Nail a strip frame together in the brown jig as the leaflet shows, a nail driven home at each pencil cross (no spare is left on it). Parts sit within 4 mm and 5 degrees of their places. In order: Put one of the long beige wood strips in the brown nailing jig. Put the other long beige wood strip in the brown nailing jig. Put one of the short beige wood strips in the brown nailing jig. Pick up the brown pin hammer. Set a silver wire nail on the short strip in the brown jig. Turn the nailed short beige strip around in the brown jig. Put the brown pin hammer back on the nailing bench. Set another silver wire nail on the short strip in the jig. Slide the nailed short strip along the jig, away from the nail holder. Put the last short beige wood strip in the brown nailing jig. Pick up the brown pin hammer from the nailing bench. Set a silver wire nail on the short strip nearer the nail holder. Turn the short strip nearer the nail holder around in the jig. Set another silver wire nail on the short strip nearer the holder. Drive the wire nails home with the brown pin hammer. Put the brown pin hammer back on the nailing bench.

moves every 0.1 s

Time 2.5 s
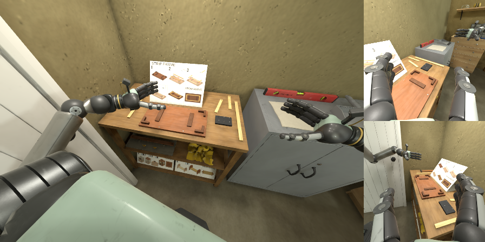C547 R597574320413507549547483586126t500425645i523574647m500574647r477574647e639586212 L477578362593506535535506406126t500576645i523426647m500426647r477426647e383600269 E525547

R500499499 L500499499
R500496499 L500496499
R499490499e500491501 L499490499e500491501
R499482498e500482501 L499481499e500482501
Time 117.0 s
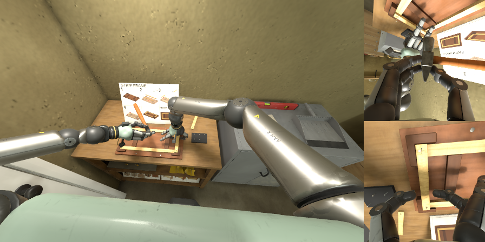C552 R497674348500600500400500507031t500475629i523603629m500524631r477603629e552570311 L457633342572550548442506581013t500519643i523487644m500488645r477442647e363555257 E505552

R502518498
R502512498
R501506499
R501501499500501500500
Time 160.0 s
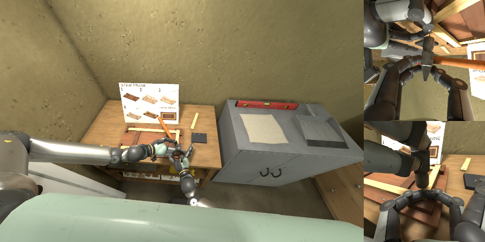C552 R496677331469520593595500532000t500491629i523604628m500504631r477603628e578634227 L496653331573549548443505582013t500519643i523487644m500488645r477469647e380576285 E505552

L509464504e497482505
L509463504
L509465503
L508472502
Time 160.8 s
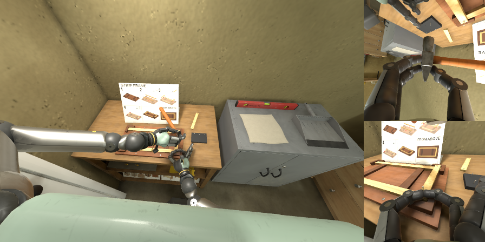C552 R496677331469520593595500532000t500491629i523604628m500504631r477603628e578634227 L500634334573549548443505582013t500519643i523487644m500488645r477469647e378567287 E505552

hold
L486555490e505524496
L473605482e512546493
L486547489e505521496
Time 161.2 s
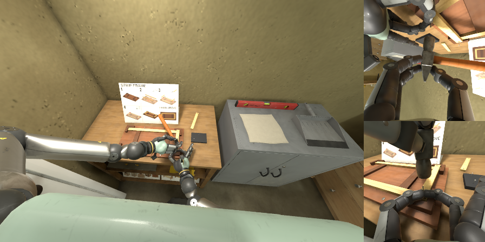C552 R496677331469520593595500532000t500491629i523604628m500504631r477603628e577634227 L494656331573549547443506582013t500519643i523487644m500488645r477469647e380577286 E505552

L515438508e493473504
L522424511
L513463503
L503491499
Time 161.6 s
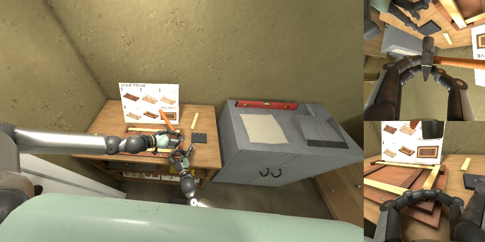C552 R496677331469520593595500532000t500491629i523604628m500504631r477603628e577634227 L499637333573549548443505582014t500519643i523487644m500488645r477469647e378568287 E505552

hold
L499499499
L498508498
L496519496
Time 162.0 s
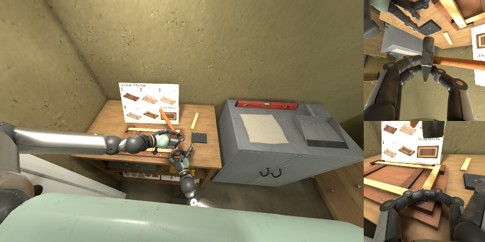C552 R496677331469520593595500532000t500491629i523604628m500504631r477603628e578634227 L499638333573549548443505582014t500519643i523487644m500488645r477469647e378569287 E505552

L494528494
L492534493
L493531494e505513500
L495523495
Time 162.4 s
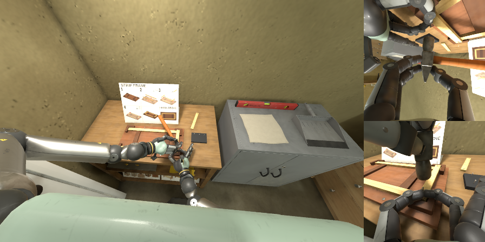C552 R496677331469520593595500532000t500491629i523604628m500504631r477603628e578634227 L496652331573549547443506582014t500519643i523487644m500488645r477469647e380575286 E505552

L497515497
L499509497
L500504498
hold
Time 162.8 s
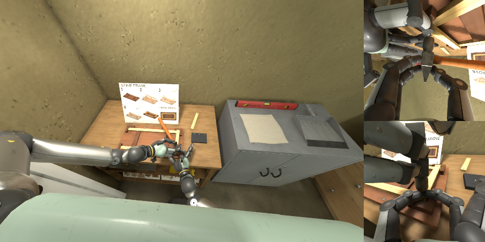C552 R496677331469520593595500532000t500491629i523604628m500504631r477603628e578634227 L495657331573549548443505582014t500519643i523487644m500488645r477469647e381578286 E505552

hold
L500502498
L500503498
hold
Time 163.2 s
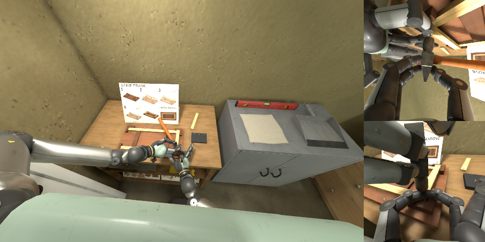C552 R496677331469520593595500532000t500491629i523604628m500504631r477603628e578634227 L495657331573549548443505582014t500519643i523487644m500488645r477469647e381578286 E505552

hold
L503494500
L505484502
L509471504
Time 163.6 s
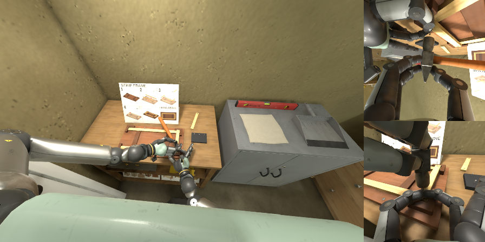C552 R496677331469520593595500532000t500491629i523604628m500504631r477603628e578634227 L496653331573549548443505582014t500519643i523487644m500488645r477469647e380576285 E505552

L510463505
L511462505e498482506
L510465505
L508471503
